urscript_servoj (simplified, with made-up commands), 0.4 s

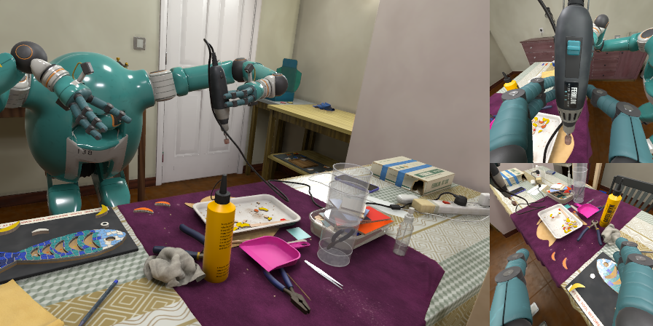R joints 85 60 -19 131 71 -76 119, 507 -51 240, 53 64 -56, 77 -63 1, 126, tips 0 -75 146, 12 74 147, -12 74 146. L joints 128 110 -98 101 4 65 172, 488 259 296, 14 -97 -19, -98 -12 -13, 39, tips 0 28 145, 12 -29 146, -12 -28 146. Torso joints 335. Base. Camera 1338 -272 450, -76 57 -32, 57 82 11
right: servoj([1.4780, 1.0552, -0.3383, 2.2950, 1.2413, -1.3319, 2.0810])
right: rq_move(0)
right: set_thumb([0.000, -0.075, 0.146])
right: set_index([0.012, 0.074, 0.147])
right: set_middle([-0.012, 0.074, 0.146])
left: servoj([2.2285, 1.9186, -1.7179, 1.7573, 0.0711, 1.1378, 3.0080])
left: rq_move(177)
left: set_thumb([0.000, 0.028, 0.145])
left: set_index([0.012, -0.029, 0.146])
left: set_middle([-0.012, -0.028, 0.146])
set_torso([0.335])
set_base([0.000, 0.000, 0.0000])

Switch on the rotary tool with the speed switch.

right: servoj([1.3954, 1.0822, -0.2446, 2.3235, 1.2276, -1.2450, 2.0702])
right: set_middle([-0.012, 0.074, 0.147])
left: servoj([2.4741, 1.8540, -2.0457, 2.0176, 0.4016, 0.7096, 2.7811])
left: rq_move(206)
left: set_thumb([0.000, -0.003, 0.131])
left: set_index([0.012, -0.001, 0.137])
left: set_middle([-0.012, -0.001, 0.137])
